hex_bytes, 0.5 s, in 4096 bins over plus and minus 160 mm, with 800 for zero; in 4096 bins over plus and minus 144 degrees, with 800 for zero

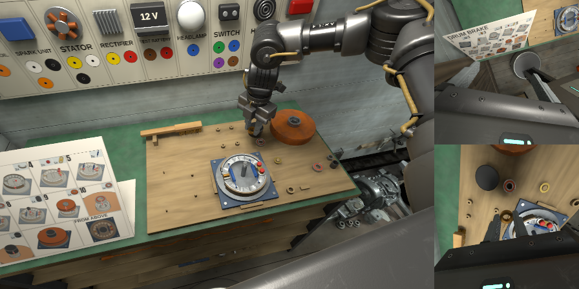R 117 508 490, 0 100 2, 71 1 -70, 26. L -426 133 123, 10 97 20, 96 -4 -26, 110. Base. Head -18 50. Camera 629, 0 77 64, 100 0 0

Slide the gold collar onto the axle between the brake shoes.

333A9B6837FF7FD81DFEE800800800800800800000800800800800800
